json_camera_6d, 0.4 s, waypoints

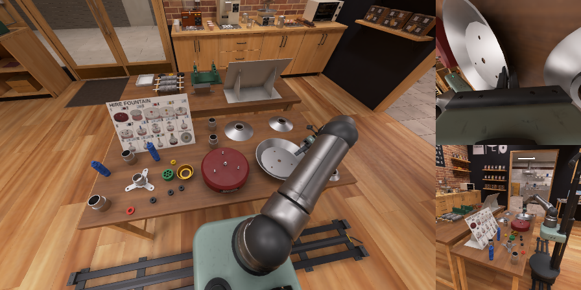R 466 51 850, -61 65 46, 73 21 65, 3. Base. Camera 709, 0 -64 -77
{"arm": {"position": [0.466, 0.051, 0.850], "rotation": [-0.326, -0.731, 0.600, 0.726, 0.213, 0.654], "gripper": 0.003}, "base": [0.000, 0.000, 0.000]}

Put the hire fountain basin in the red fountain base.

{"arm": {"position": [0.466, 0.038, 0.835], "rotation": [-0.326, -0.730, 0.600, 0.727, 0.212, 0.653], "gripper": 0.000}, "base": [0.000, 0.000, 0.000]}
